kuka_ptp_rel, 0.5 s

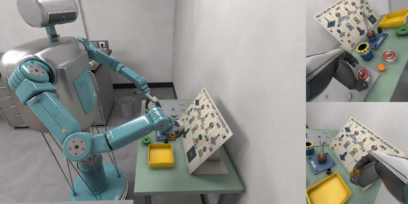R joints 43 31 -31 80 58 -67 2, 564 -202 999, -10 25 -96, 92 39 0, 20, tips 15 30 124, 21 65 125, 4 64 125. L joints 37 46 -63 94 47 -38 27, 464 190 871, -7 -17 -98, -92 39 0, 64, tips 15 -7 124, 21 -86 126, 4 -86 125. Torso joints 424. Base. Camera 482 -778 1552, -1 85 -53, 100 -1 -3

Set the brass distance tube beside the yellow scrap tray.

R: PTP_REL {A1 -1.80, A2 0.27, A3 3.61, A4 -20.47, A5 9.58, A6 7.65, A7 -23.43}
R: GRIP(5.0)
L: GRIP(63.8)
